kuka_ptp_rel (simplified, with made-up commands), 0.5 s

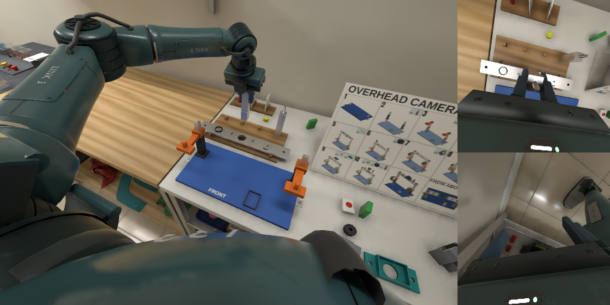R joints 18 38 -109 55 -158 15 -137, 137 -355 429, 0 -1 -100, -66 76 -1, 110. L joints 96 36 -101 77 -99 68 44, 628 222 976, 37 0 -93, 0 -100 0, 24. Torso joints 402. Base. Head 26 49. Camera 100 34 1327, 60 29 -75, 44 -90 0

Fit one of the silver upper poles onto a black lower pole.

R: PTP_REL {A1 0.00, A2 -0.05, A3 -0.03, A4 -0.10, A5 0.05, A6 -0.07, A7 -0.02}
L: PTP_REL {A1 9.81, A2 21.21, A3 0.51, A4 26.74, A5 1.77, A6 8.32, A7 4.08}
L: GRIP(0.0)
